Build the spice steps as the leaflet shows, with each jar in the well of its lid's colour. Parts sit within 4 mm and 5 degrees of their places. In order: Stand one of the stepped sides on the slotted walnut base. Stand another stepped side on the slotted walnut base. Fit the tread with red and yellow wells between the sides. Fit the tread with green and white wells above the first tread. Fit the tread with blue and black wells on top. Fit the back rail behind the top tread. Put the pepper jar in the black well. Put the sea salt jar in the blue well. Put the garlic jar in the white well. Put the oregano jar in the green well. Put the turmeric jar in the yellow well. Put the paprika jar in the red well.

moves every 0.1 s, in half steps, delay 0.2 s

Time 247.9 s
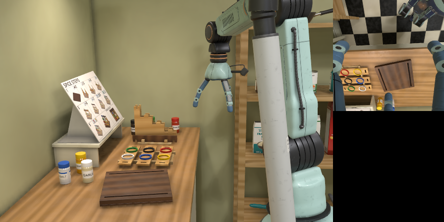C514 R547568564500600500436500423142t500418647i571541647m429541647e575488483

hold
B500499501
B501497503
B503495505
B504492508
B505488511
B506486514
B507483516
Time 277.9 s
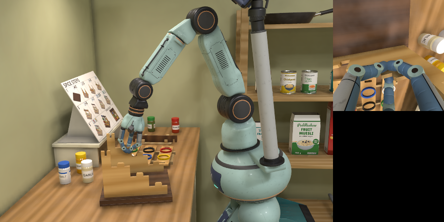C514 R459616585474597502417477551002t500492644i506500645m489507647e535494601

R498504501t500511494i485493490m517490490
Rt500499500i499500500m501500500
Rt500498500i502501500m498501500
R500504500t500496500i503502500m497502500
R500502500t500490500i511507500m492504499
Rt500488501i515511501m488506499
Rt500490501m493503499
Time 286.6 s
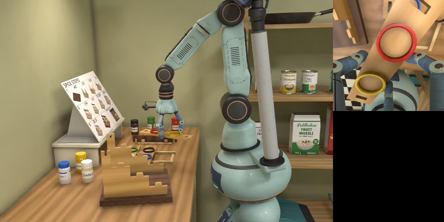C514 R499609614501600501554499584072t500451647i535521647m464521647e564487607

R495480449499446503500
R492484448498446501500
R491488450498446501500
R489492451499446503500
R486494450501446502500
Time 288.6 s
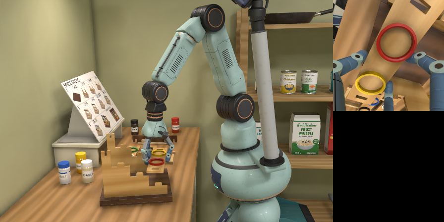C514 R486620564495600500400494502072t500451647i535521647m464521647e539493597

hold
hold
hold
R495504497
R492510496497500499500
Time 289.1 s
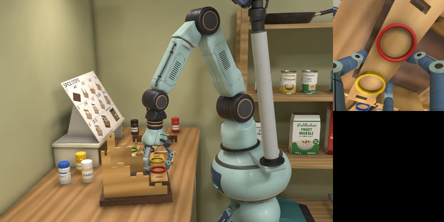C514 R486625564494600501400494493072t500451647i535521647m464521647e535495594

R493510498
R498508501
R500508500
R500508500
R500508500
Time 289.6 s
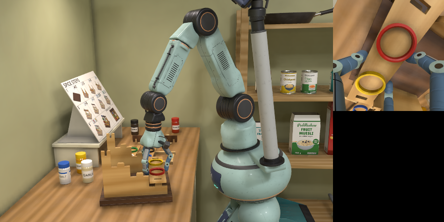C514 R485628564495600500400495493072t500451647i535521647m464521647e533496594

R500506500
R500504500
hold
hold
R500504500
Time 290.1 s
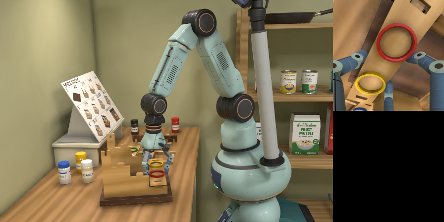C514 R485629564495600500400495493072t500451647i535521647m464521647e532497593

R502510499
R502512499i498495499m500495499
R500510500t500506499i499496499m500497499
Rt500502500i500499500m500499500
Rt500499500i501501500m499501500
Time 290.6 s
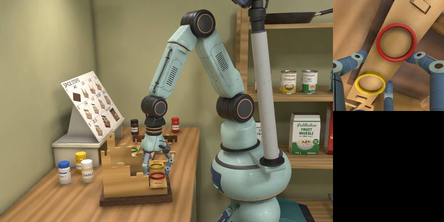C514 R485631564495600500400495494072t500451647i535521647m464521646e531498592

Rt500497500i503502500m497502500
Rt500495500i505502500m495502500
Rt500492500i512506500m490505500
Rt500497500i509505500m492504500
Rt500501500i506503500
hold
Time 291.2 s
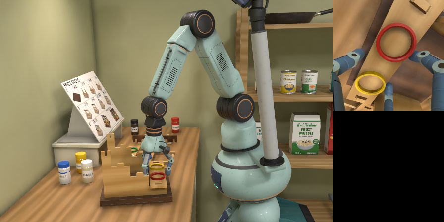C514 R485632564495600500400495493089t500443647i543525647m456525646e530498592

hold
R500476500
R502448506
R502426527500504500500
R497418551500506500500
R491426578500506500500
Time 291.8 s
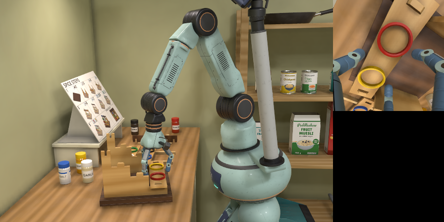C514 R485626564495600500400495493092t500446647i546527647m453527646e534495594

R484442602500508500500
R475466613502508499500
R463486616502506499500
R452504616502506499500
R448516615502506499500
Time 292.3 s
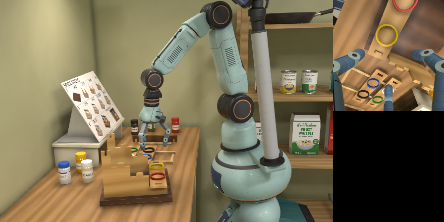C514 R482609587494600499400494500092t500446647i546527647m453527646e549490605

R443528612502506499500
R440538609502506499500
R438548603503506501500
R439556599503506501500
R442560589503506501500
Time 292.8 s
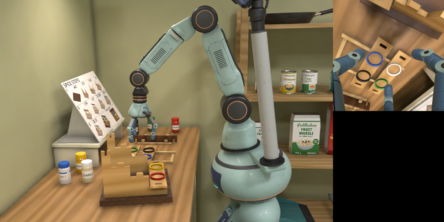C514 R468613618495600499400496506092t500446647i546527647m453527646e536493610

R447562579503506501500
R460552559
R472540538
R487522519
hold
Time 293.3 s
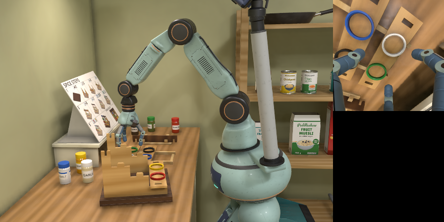C514 R454628640495600500401495510092t500446647i546527647m453527646e516505620

R500502500500502500500
hold
hold
R497516505
R496534508502500499500
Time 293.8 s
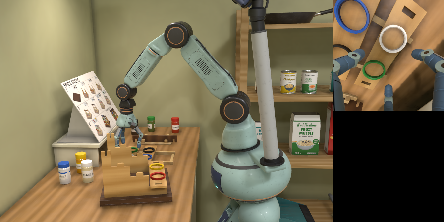C514 R452631643495600500401495511092t500446647i546527647m453527646e514507621

R495542506
R499540503t500505500i496497500m505497501
R500532500
R502524499t500505500i496498500m504497500
R500512500t500505500i496498500m504498500
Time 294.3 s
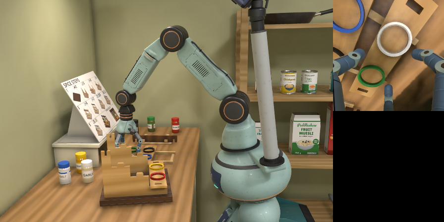C514 R451639644495600501401495511090t500447647i546526647m454526646e509511623

Ri496498500m504498500
Rt500500499i496497500m504498500
Ri496497500m500499500
Ri496497500m499500500
Ri500499500m500499500
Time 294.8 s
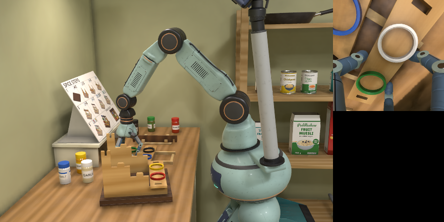C514 R451642644495600501401495511078t500452647i540524647m460524647e507513623

Rt500505500i496498499m505497499
Rt500507500i494496499m509495499
Rm507495499
Rt500508499i495495499m505495499
Ri496495499m503495499
hold
Ri497494499m502495499
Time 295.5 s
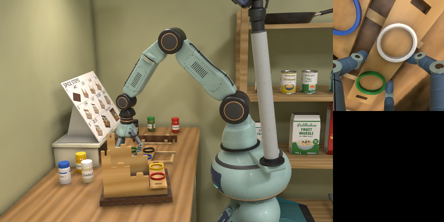C514 R451642644495600501401495511071t500452646i535522646m465522646e507513623

hold
R500498500
R500484500i498494499m501494499
R500468500500498500500
R503460497500486500500
R503460491502472499500i495496499m505496499
R509454481501460497500
R512446473501452497500
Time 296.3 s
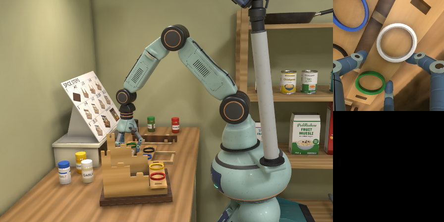C514 R452635643495600501400495504071t500451646i535521646m465521646e510510622

R516444465502450499500
R520444458501450497500
R521444454501448497500
R521444454501448497500
R524446450501450497500
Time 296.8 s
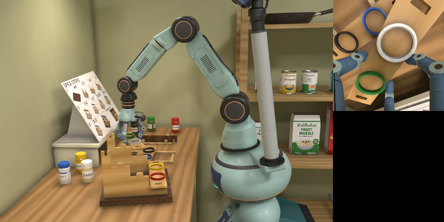C514 R456621634497600501409497459069t500452646i533522646m467522646e520502617

R526446448501450497500
R525448446499448498500
R525450446499448498500
R523454447501450497500
R524456444501450496500
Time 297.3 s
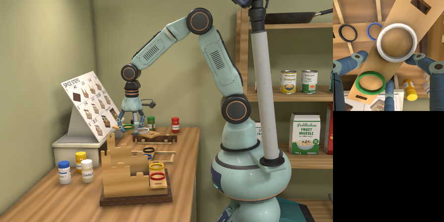C514 R462606620498600501440499420069t500452646i533522646m467522646e534494610

R524460444499448496500
R523462447499448498500
R523468447499450498500
R521472445499450498500
R519478446499450496500
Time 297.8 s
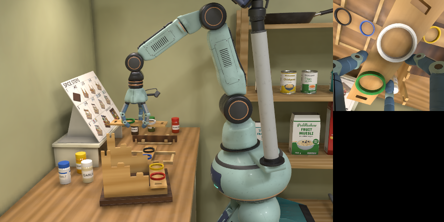C514 R469594605499600501485501401069t500452646i533522646m467522646e545490607

R519482446497448497500
R515488447497448499500
R515492447499448498500
R512494446499450498500
R509496447497450499500
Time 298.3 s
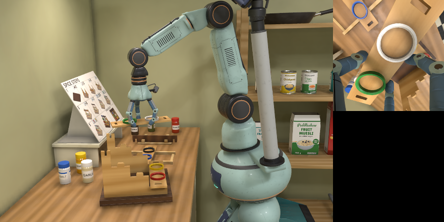C514 R474589589501600501534500406069t500452646i533522646m467522646e550489606

R507500448497448499500
R505506450497448499500
R504512453497450497500
R503520455497450497500
R500528460497450499500
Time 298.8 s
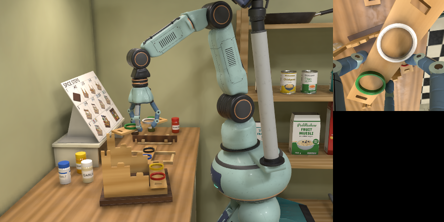C514 R476590575502600501575499434069t500452646i533522646m467522646e549490604

R499536465497448499500
R502546472497450499500
R501556477497450499500
R499564484497452499500
R499566490496458499500
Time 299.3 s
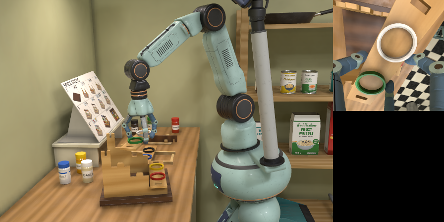C514 R476600565504600501597496477069t500452646i533522646m467522646e541492600

R501556496496470501500
R500540500498482501500
R500520500500492500500
R500506500
hold
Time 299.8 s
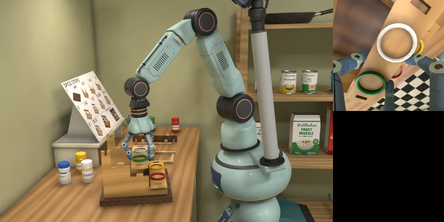C514 R476615563505600500600495507069t500452646i533522646m467522646e533496595

hold
R499506496501500502500
R498514494
R499516496
R499510498
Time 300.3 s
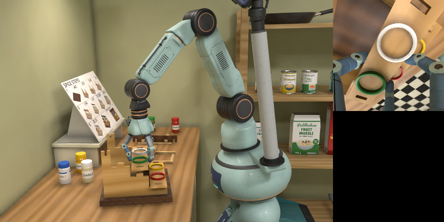C514 R476615563504600500600496507069t500452646i533522646m467522646e532496595

R500508500
R500508500
R500506500
R500506500
hold
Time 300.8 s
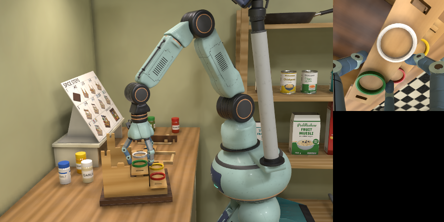C514 R476619562504600500600496507069t500452646i533522646m467522646e530497594

hold
hold
R500504500
R500510500
R500512500
R500510500t500507500
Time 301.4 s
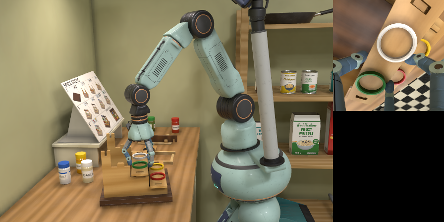C514 R476620562504600500600496507069t500452646i533522646m467522646e530498593

Rt500504500i501498500m499498500
Rt500499500i509502501m492502501
Rt500495500i513505501m487505501
Rt500495500i513505500m487505500
Rt500496500
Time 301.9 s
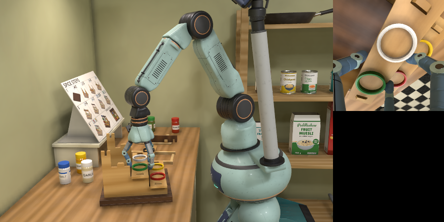C514 R476622562504600500600496507075t500450646i537523647m463523647e528498593

Ri503501500m497501500
hold
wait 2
R500480500500502500500
R501460502500506500500
R501458504502520499500
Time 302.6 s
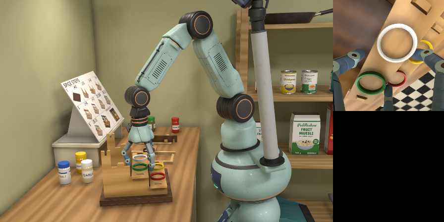C514 R476622562504600500600496507092t500446646i547527647m453527647e528499593

R502466506503536501500
R501466510503550501500
R502466518503558501500
R500470527503562501500
R502476533503560501500
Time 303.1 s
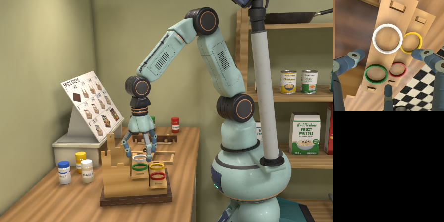C514 R476612564504600501598497482092t500446646i547527647m453527647e535495596

R502480539501562502500
R502486546501562502500
R502492552503560501500
R502494554503560501500
R502498558503562501500
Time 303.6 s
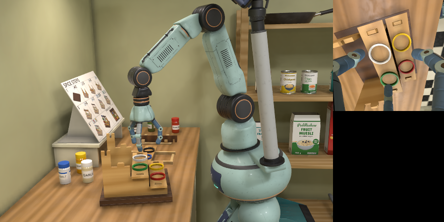C514 R477605574502600500571499429092t500446646i547527647m453527647e541492601

R501502563501560502500
R498504568501560502500
R496504568503562501500
R496508566503562501500
R496512566501560502500
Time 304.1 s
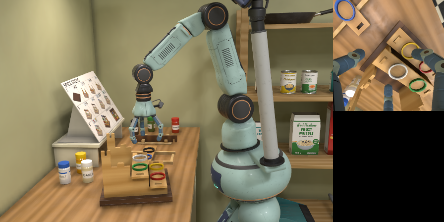C514 R477605591500600500520500402092t500446646i547527647m453527647e546490605

R494516567501560502500
R494518567501560502500
R493518563501560502500
R493520559501560502500
R495524556501562502500
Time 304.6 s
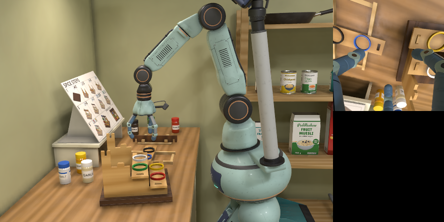C514 R476609609499600500461500408092t500446646i547527647m453527647e544491608

R494528554499562503500
R493530552499560503500
R493532550500560500500
R493538550498562501500
R492542549499562503500
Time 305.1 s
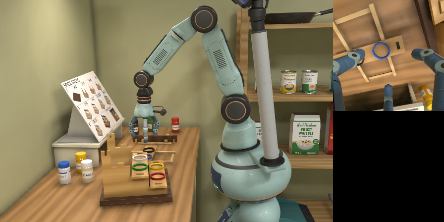C514 R474616625497600500416497445092t500446646i547527647m453527647e538493611

R492544547499558503500
R492544542499552503500
R494538535501540502500
R495528525500528500500
R497514511500514500500
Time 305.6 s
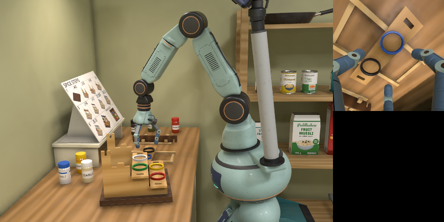C514 R472627638496600500400496499092t500446646i547527647m453527647e527498617

R499504504
hold
hold
R501516497
R501534497
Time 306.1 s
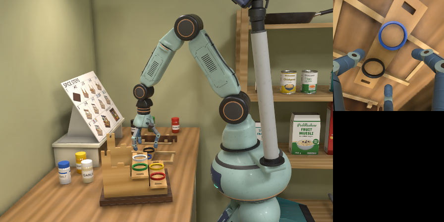C514 R471631642496600500401495512092t500446646i547527647m453527647e524500619

R500540500
R500538500t500505500i496498500m504498500
R502532499
R500524500t500505500i496498500m504498500
R500512500t500505500i496498500m504498500
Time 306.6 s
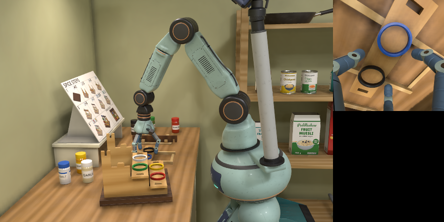C514 R472638641496600500401496511092t500446646i547527647m453527647e518503621

Rt500505500i496498500m504498500
Rt500499500i496498500m504498500
Rt500499500i496497500m499500500
Ri496497500m499500500
Ri496497500
Rt500504500i497498499m505497499
